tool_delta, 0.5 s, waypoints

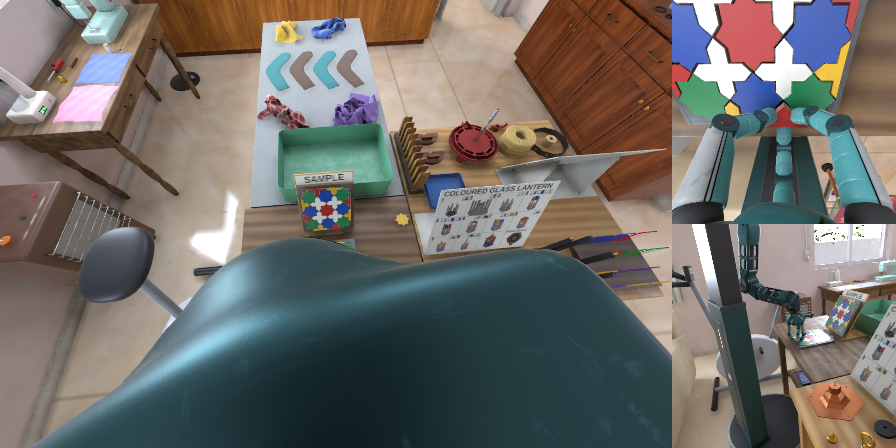R 26 873 132, 0 100 0, 91 0 -42, 15, tips 0 -18 152, 15 9 152, -10 6 153. Base. Camera 909, 0 91 41, 100 0 0

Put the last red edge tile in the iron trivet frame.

R500500500500500500508t500496500i503502500m496502499 B500500500
